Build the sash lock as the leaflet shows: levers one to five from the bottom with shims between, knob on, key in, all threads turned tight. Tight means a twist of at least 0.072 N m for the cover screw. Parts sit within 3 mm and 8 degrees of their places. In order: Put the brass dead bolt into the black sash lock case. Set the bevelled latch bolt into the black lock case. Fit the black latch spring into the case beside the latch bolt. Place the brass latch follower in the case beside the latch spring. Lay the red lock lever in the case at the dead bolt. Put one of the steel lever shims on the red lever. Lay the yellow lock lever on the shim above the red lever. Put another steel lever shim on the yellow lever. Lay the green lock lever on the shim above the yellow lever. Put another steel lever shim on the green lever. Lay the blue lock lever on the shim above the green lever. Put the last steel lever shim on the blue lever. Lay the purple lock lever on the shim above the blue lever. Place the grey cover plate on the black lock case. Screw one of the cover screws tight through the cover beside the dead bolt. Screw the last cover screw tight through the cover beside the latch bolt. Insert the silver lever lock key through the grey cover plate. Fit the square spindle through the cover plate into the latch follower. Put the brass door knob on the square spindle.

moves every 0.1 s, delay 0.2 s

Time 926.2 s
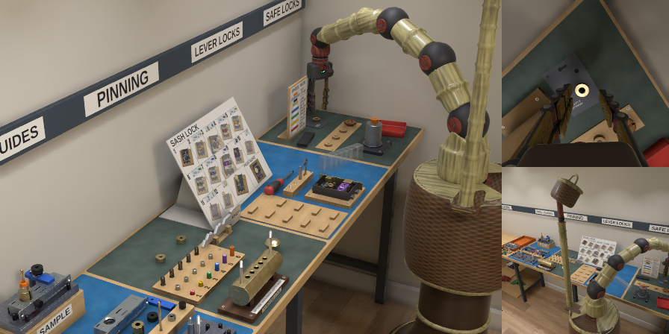C525 R569767955500600500590500543046e622661871

hold
hold
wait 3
R500498497
hold
R500498497
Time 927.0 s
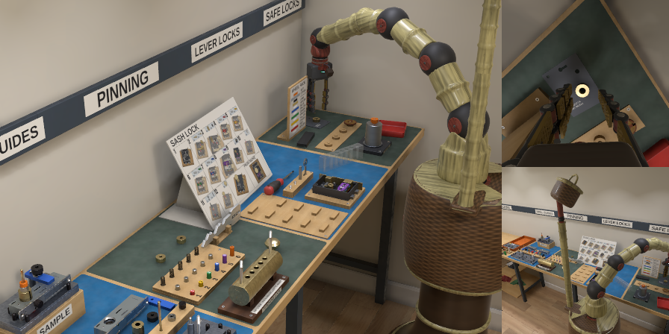C525 R568768955500600500590500543046e621661871

hold
hold
R499505496
R498513494
R498519494
R499518497500501500500
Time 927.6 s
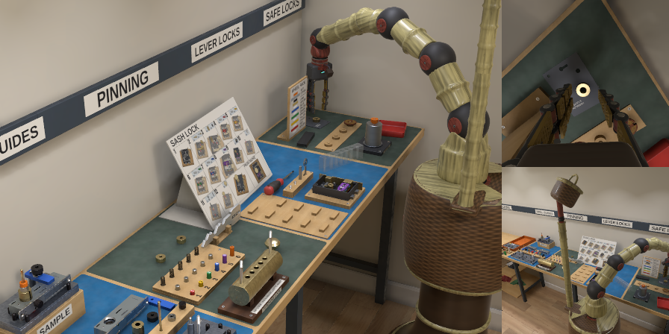C525 R568770954500600500590500543046e621661871

R501515498
R501511499
R501504499
hold
hold
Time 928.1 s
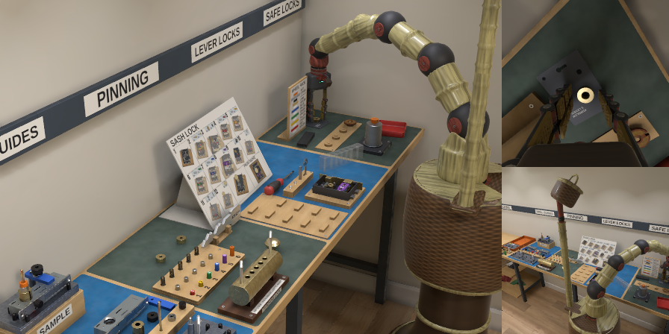C525 R567778953500600500590500543046e620665872

R501497498500500500475
hold
hold
hold
hold
hold
